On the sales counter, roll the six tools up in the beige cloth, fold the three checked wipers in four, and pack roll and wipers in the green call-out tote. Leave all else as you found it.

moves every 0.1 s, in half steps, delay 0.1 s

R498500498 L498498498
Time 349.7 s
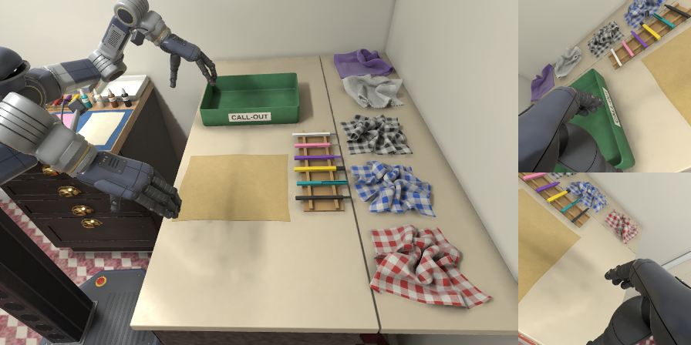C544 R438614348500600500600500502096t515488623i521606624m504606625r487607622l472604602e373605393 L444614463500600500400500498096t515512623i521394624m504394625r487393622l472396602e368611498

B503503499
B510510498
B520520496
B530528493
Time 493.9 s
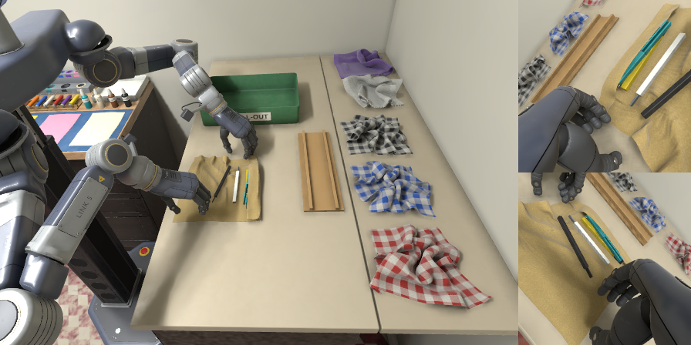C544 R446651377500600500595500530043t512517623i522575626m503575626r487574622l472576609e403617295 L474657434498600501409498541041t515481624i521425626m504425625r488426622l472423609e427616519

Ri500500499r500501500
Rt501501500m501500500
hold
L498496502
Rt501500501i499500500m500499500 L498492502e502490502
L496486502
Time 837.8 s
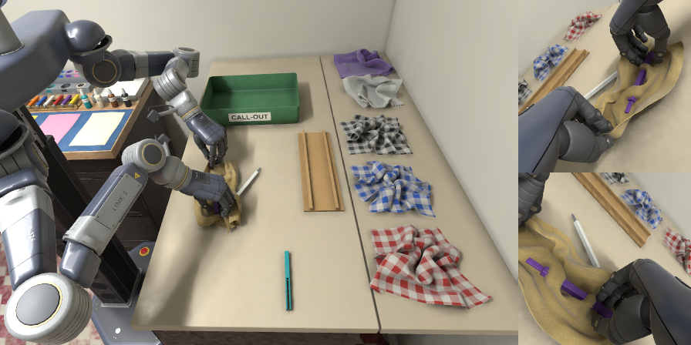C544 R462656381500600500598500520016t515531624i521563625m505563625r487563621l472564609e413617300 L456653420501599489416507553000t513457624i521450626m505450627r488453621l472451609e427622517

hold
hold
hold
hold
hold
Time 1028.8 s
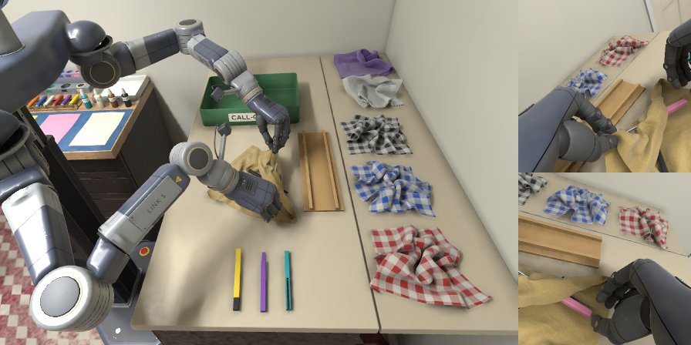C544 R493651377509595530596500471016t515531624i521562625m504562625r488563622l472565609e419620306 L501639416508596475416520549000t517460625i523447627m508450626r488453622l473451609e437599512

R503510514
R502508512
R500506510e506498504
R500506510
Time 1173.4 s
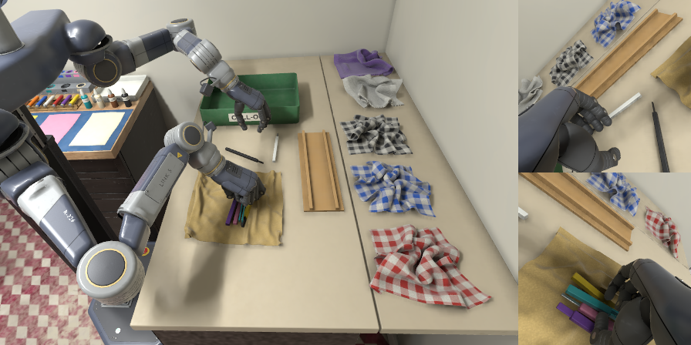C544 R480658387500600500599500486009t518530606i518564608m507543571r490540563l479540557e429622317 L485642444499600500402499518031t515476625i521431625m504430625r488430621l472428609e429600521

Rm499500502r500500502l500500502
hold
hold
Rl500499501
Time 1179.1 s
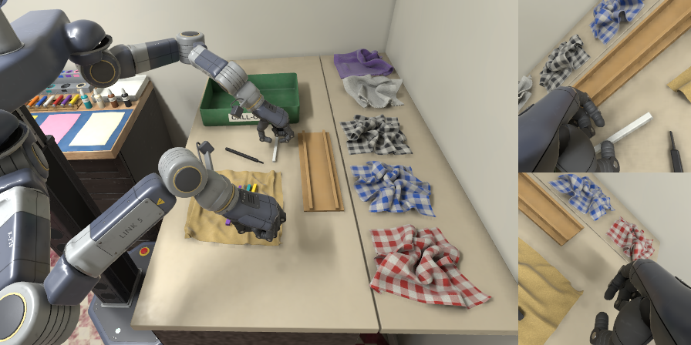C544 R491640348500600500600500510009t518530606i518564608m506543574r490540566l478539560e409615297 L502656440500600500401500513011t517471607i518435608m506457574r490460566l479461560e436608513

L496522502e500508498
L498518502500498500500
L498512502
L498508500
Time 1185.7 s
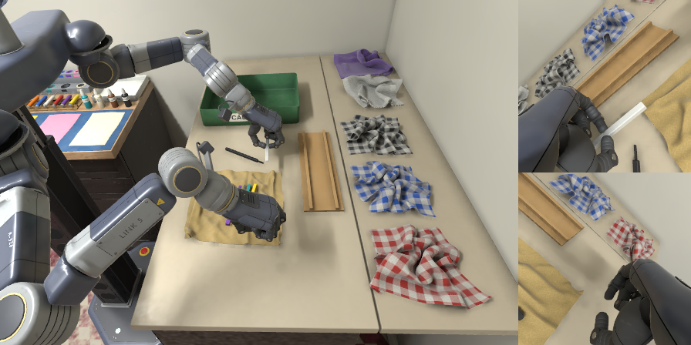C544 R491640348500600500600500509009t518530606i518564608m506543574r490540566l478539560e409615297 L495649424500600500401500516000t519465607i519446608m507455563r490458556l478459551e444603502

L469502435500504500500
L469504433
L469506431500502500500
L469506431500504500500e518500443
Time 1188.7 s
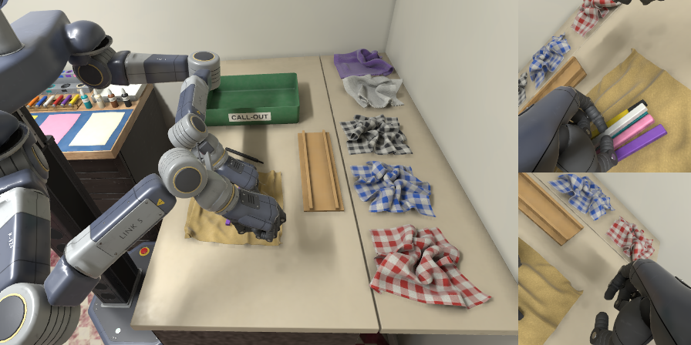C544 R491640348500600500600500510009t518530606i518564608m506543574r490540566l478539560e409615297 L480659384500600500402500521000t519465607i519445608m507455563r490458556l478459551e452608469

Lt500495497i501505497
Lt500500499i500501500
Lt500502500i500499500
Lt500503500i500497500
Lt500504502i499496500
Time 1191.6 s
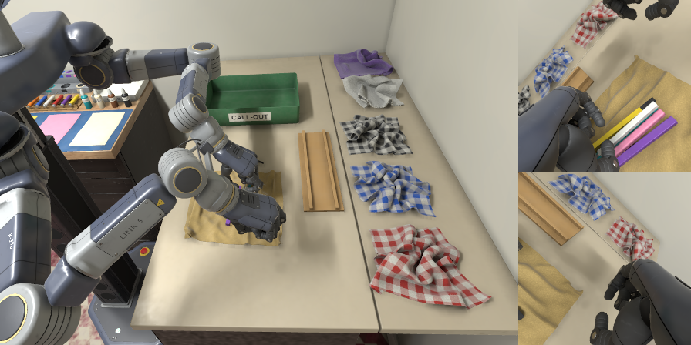C544 R491640348500600500600500510009t518530606i518564608m506543574r490540566l478539560e409616297 L480651389500600500406500534010t518471607i518435608m507457574r490460566l479461559e452604476

L499492538500532500500
L496492540500532500500
L496492540498532500500
L498492540498534500500
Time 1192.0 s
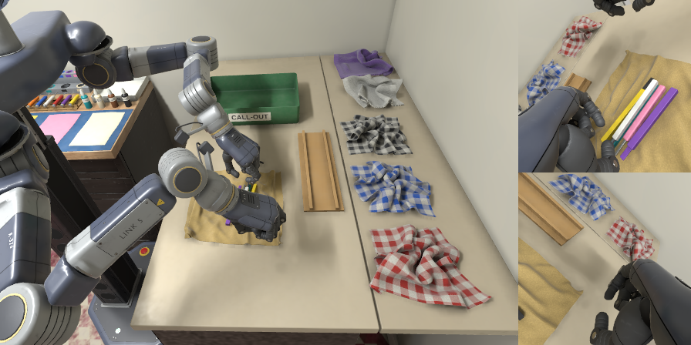C544 R491640348500600500600500510009t518530606i518564608m506543574r490540566l478539560e409615297 L480649398500600500419501559010t518471607i518435608m507457574r490460566l479461559e448604493

L499492538500534500500
L497492538500532500500e478500545
L497492538500532500500
L498492540500532500500
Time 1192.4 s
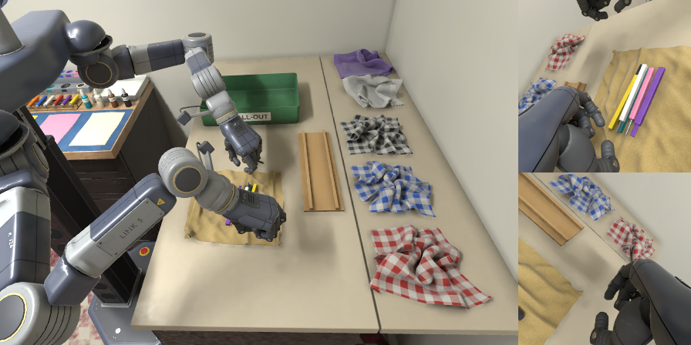C544 R491639348500600500600500509009t518530606i518564608m506543574r490540566l478539560e409615297 L479647406501600499437501577010t518471607i518435608m507457574r490460566l479461559e443605503

L498492540500532500500
L499492538500532500500
L497492536500534500500
L497494536500534500500
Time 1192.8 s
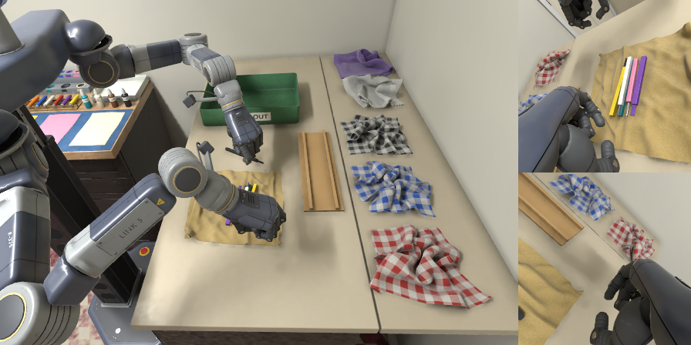C544 R491640348500600500600500509009t518530606i518564608m506543574r490540566l478539560e408615297 L479646414500600499455501589010t518471607i518435608m507457574r490460566l479461559e439607508

L497496532500532500500
L497498528502532500500e496508504
L497500524502534500500e500502500
L495504522500534500500
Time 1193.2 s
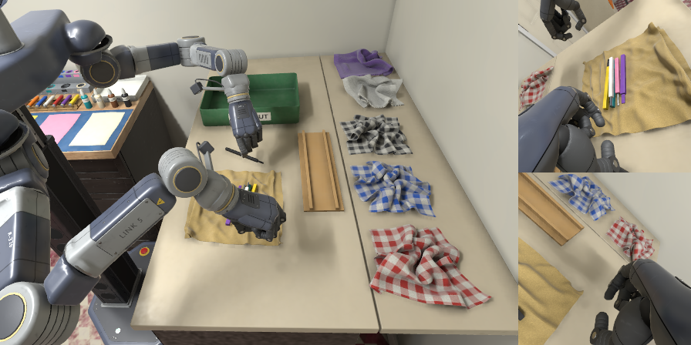C544 R491640348500600500600500510009t518530606i518564608m506543574r490540566l478539560e409615297 L479645421500600500482500598010t518471607i518435608m507457574r490460566l479461559e437610511

L495504520500532500500
L495504520500532500500
L495504520500532500500
L495504520502532500500
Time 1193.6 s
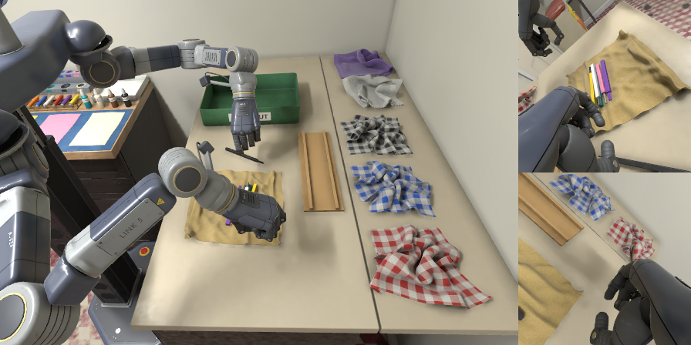C544 R491640348500600500600500510009t518530606i518564608m506543574r490540566l478539560e409615297 L478646425500600499504501600010t518471607i518435608m507457574r490460566l479461559e437612511

L495504520502532500500
L495504518500532500500e508494490
L495504518500534500500
L495504520500532500500
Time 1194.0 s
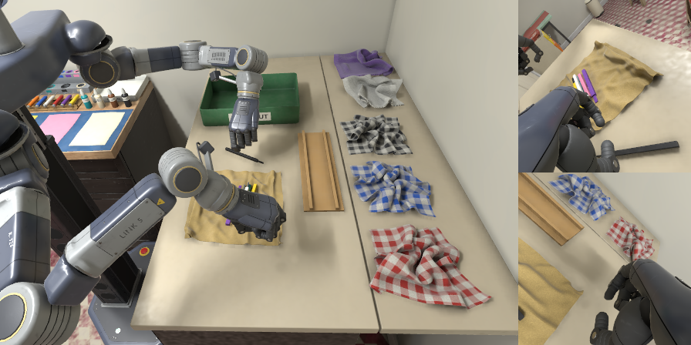C544 R491640348500600500600500509009t518530606i518564608m506543574r490540566l478539560e409615297 L478647429500600499529500596010t518471607i518435608m507457574r490460566l479461559e438613509

L495506518500530500500
L495508516502526500500
L498512512502520500500
L498516510500514500500
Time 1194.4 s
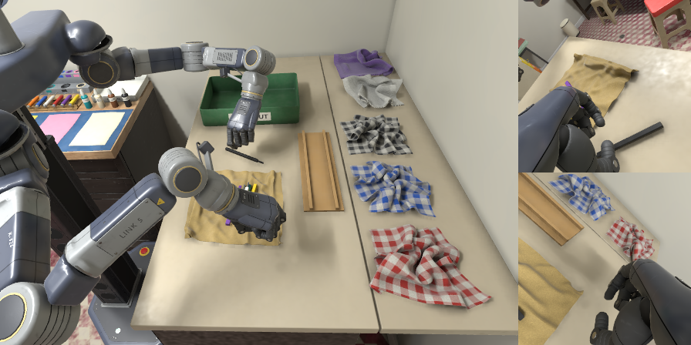C544 R491640348500600500600500510009t518530606i518564608m506543574r490540566l478539560e409615297 L477649432500600500549500587010t518471607i518435608m507457574r490460566l479461559e440613506

L496516506
L498516502500502500500
L498512502
L498506500
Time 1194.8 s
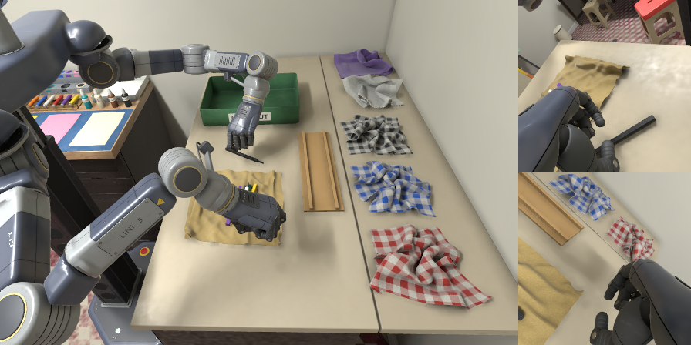C544 R491640348500600500600500510009t518530606i518564608m506543574r490540566l478539560e409615297 L477653433500600499554501584010t518471607i518435608m507457574r490460566l479461559e440615505

L498502500
hold
hold
L498502502
L498506502
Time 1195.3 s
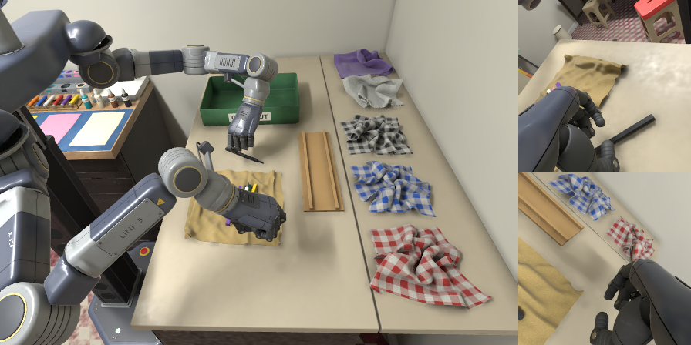C544 R491640348500600500600500510009t518530606i518564608m506543574r490540566l478539560e409615297 L477653433500600499553501584010t518471607i518435608m507457574r490460566l479461559e440615505

L498510500
L498516500
L498520500e500504498
L498522500
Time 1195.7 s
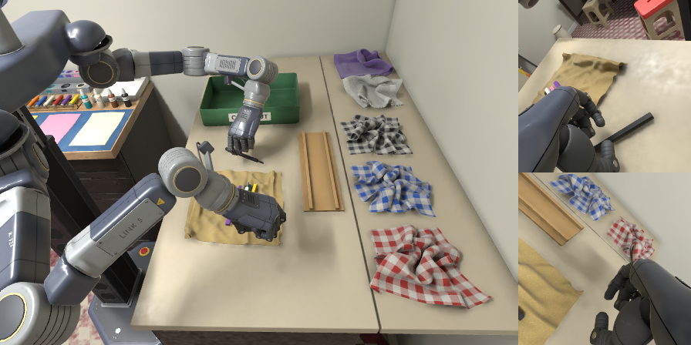C544 R491640348500600500600500510009t518530606i518564608m506543574r490540566l478539560e409615297 L477656433500600499553501585010t518471607i518435608m507457574r490460566l479461559e439617505

L498520500502500498500
L498518500
L496512500500500500500
L498508502
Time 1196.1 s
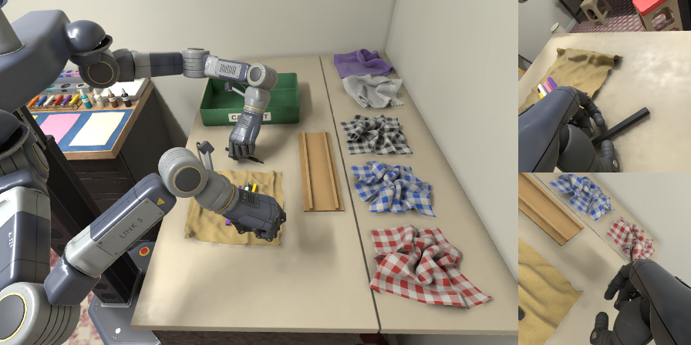C544 R491640348500600500600500509009t518530606i518564608m506543574r490540566l478539560e409615297 L477661433500600500553500585010t518471607i518435608m507457574r490460566l479461559e439618505

hold
hold
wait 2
L496500500
hold
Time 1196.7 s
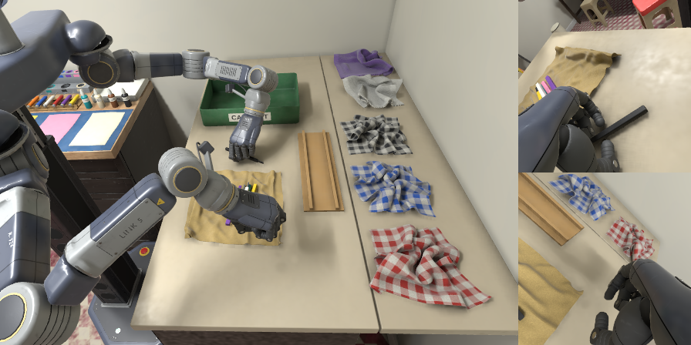C544 R491640348500600500600500510009t518530606i518564608m506543574r490540566l478539560e409615297 L477662433500600500553500585010t518471607i518435608m507457574r490460566l479461559e439619505

L498502502
hold
hold
Lt500495500i500505500
hold
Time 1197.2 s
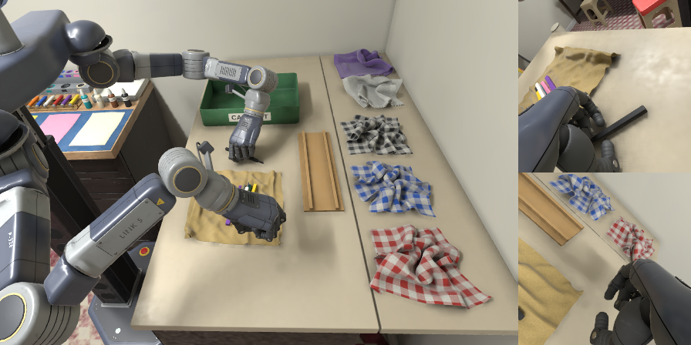C544 R491640348500600500600500510009t518530606i518564608m506543574r490540566l478539560e409615297 L477662433500600500553500585010t518471607i518435608m507457574r490460566l479461559e439619505

Li501505500
Li501505500
Li501505500
Lt500499500i500505500
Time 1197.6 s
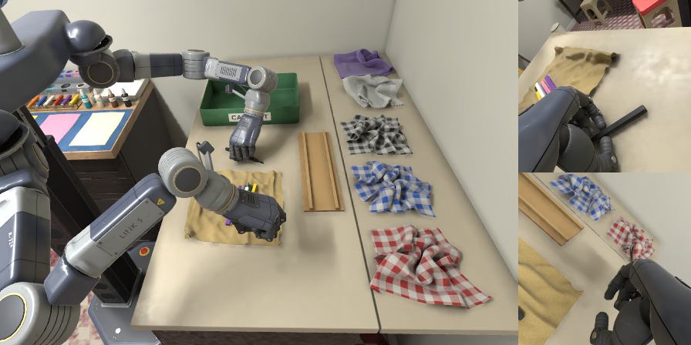C544 R491640348500600500600500510009t518530606i518564608m506543574r490540566l478539560e409615297 L477662433500600500553500585002t518466607i519442608m507457574r490460566l479461559e439619505

Lt500498500i500505500
Lt500497500i500503500
Lt500499499i500502499
Lt501497497i501503497m500500498r500499498l500500498
Lt501495496i501505496m500500497r500500497
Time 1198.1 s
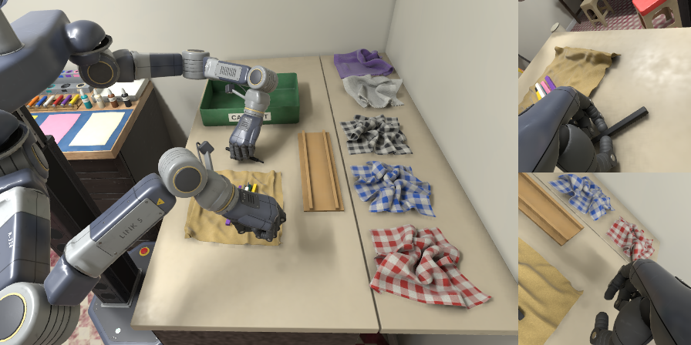C544 R491640348500600500600500510009t518530606i518564608m506543574r490540566l478539560e409615297 L477662433500600500553500585000t518465607i519445608m507457573r490460565l479461559e439619505

L498500500m500500497l501500497
L498500500t500494497i501506497m500500497r500500497
Lm500500497r500500497l501499498
Lm500500497l500500498
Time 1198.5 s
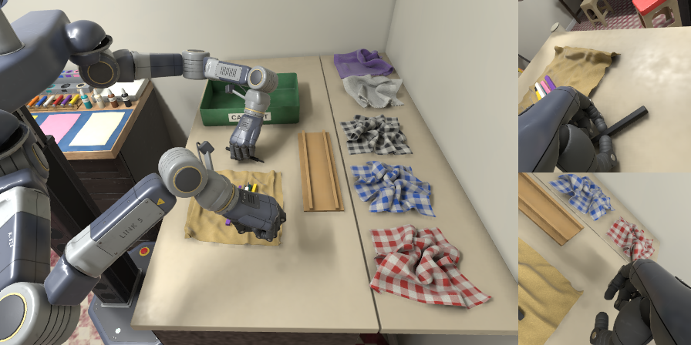C544 R491640348500600500600500509009t518530606i518564608m506543574r490540566l478539560e409615297 L477662433500600500553500585000t518465606i519446607m507457570r490460562l479461556e439619505

Lm500500497r500500497l500500498
hold
Lm500500497r500499497l500499498
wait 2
L498498500t501492496i502508496m500499498r499499499l500499498
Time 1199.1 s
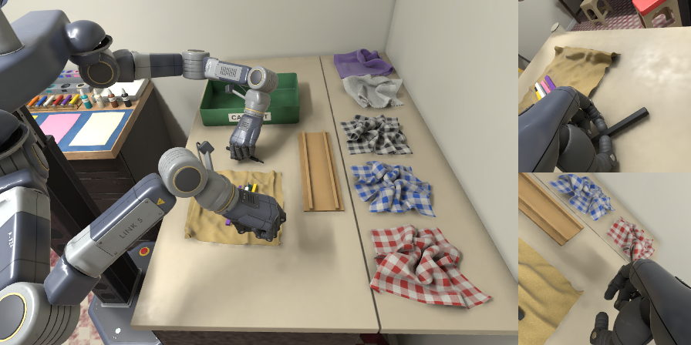C544 R491640348500600500600500510009t518530606i518564608m506543574r490540566l478539560e409615297 L477662433500600500553500585000t518465606i519446607m507457565r491459558l479460553e439619505

L498496500t501491496i502509495r499499499
L498492500
L498488502t501491496m500499499r500499499
L498484502
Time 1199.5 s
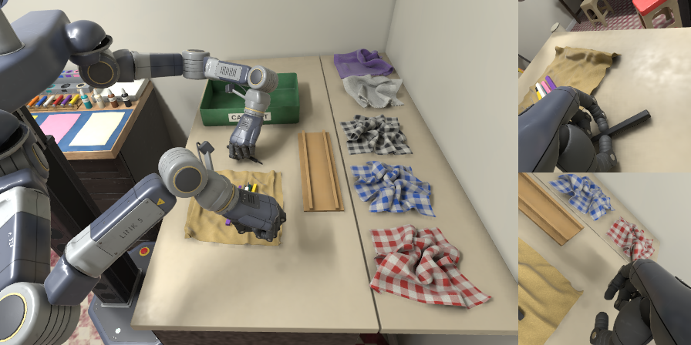C544 R491640348500600500600500509009t518530606i518564608m506543574r490540566l478539560e409615297 L477662433500600500553500585000t518464606i521446608m507456563r490458557l478459551e439619505

L498482502
L498482500
L498482500
L498484500
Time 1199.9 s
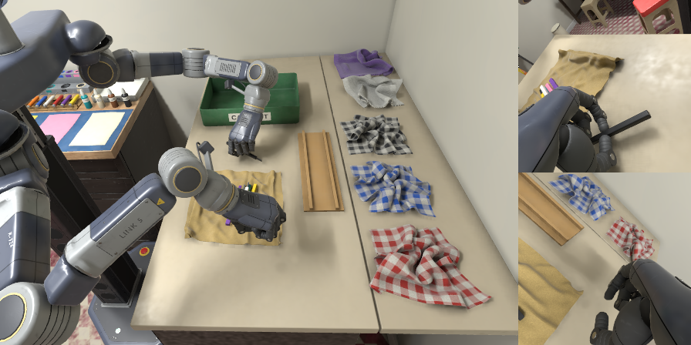C544 R491640348500600500600500510009t518530606i518564608m506543574r490540566l478539560e409615297 L477658433500600500553500585000t518464606i521446608m507455563r490458556l478459551e439617505

L498486502
L496490502
L498494502
L498496500
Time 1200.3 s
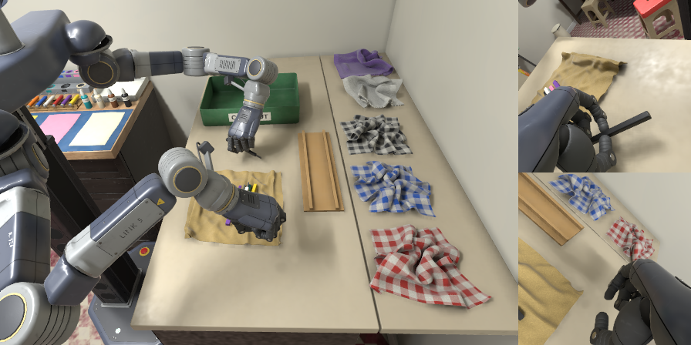C544 R491640348500600500600500510009t518530606i518564608m506543574r490540566l478539560e409615297 L477655433500600500553500585000t518464606i521446608m507455563r490458556l478459551e439616505

L498498500
hold
hold
L498498498500496500500
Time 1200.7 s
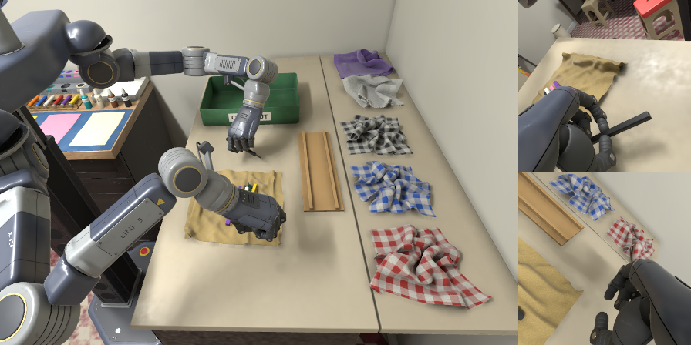C544 R491640348500600500600500509009t518530606i518564608m506543574r490540566l478539560e409615297 L477655433500600500553500585000t517464606i521446608m507455563r490458556l478459551e440616505

L498494496500492500500
L498492492500486500500
L498488488500478500500e496496508
L499486484498472500500t503491496i500509495r500499499e494496512
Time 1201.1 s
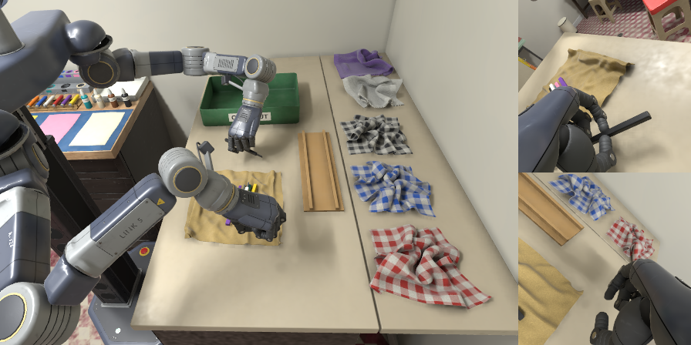C544 R491640348500600500600500510009t518530606i518564608m506543574r490540566l478539560e409615297 L477654431500600500546500589000t517464606i521446608m507455563r490458556l478459551e439616505

L499484484498468500500e494496512
L501484484500468500500
L501484482500468498500i498509494
L499484480498466500500
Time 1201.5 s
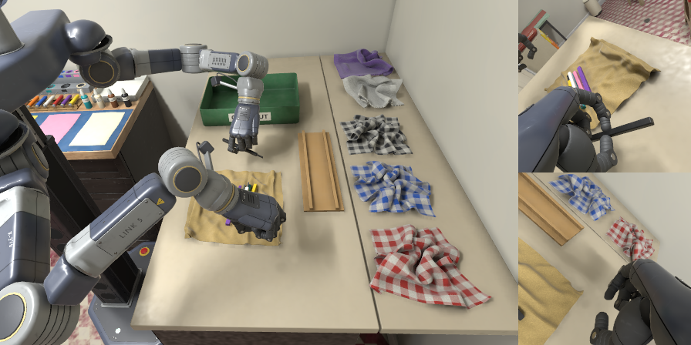C544 R491639348500600500600500510009t518530606i518564608m506543574r490540566l478539560e409615297 L478651428500600500523500597000t518464606i524447608m507455563r490457556l478459551e438615508

L499482482498466500500
L499484482500466500500
L499486480500468500500e502484504
L499490476500468500500e502480506
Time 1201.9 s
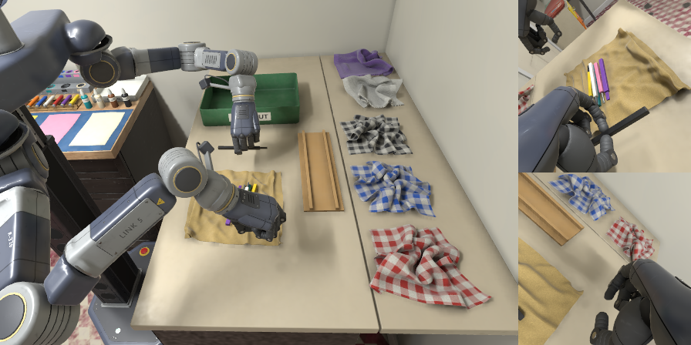C544 R491640348500600500600500510009t518530606i518564608m506543574r490540566l478539560e409615297 L478647422500600500494500600000t519464606i520446608m507455563r490457556l478459551e437613510

L499492476500466500500
L497496472500466500500
L495500470500468498500
L495502470500468498500
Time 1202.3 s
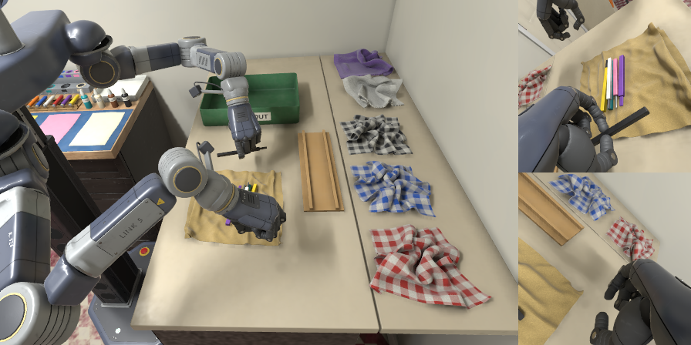C544 R491640348500600500600500510009t518530606i518564608m506543574r490540566l478539560e409615297 L478646417500600500472500596000t519464606i520446608m507455563r490457556l478459551e437610510

L495504470498466500500
L497504470500466500500
L497502468500466500500e519476477
L495502468500466500500
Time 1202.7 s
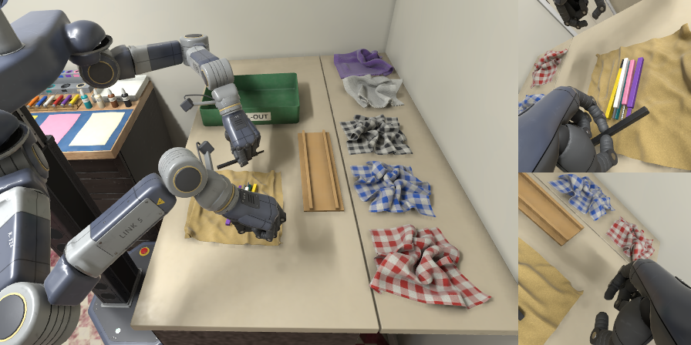C544 R491640348500600500600500509009t518530606i518564608m506543574r490540566l478539560e409615297 L478647410500600500448500586000t519464606i520446608m507455563r490457556l478459551e440608507

L495502468500466500500
L495502470500466500500
L495502470500466500500
L497502468498466498500
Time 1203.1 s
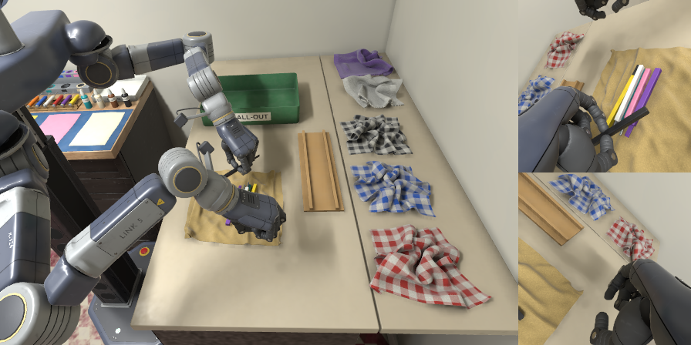C544 R491640348500600500600500509009t518530606i518564608m506543574r490540566l478539560e409615297 L477648402499600500426500567000t519464606i520446608m507455563r490457556l478459551e446603498

L497502468498466498500
L495502470500468500500e518490449
L497502470500468500500e518486443
L497504470500466500500
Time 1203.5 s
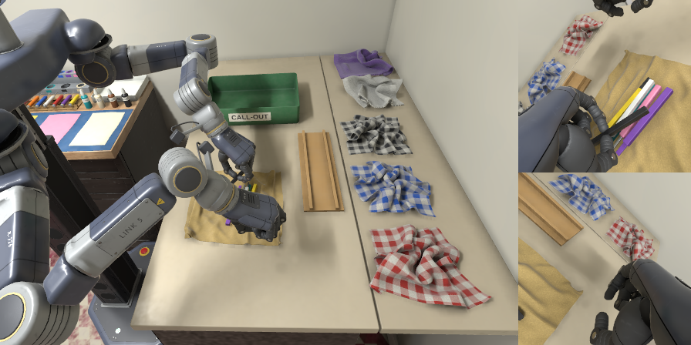C544 R491639348500600500600500509009t518530606i518564608m506543574r490540566l478539560e408615297 L477648395500600499413500549000t519464606i520446608m507455563r490457556l478459551e449602489

L495504470500468500500
L497502472500472500500
L495508474500476500500
L495512478500484500500
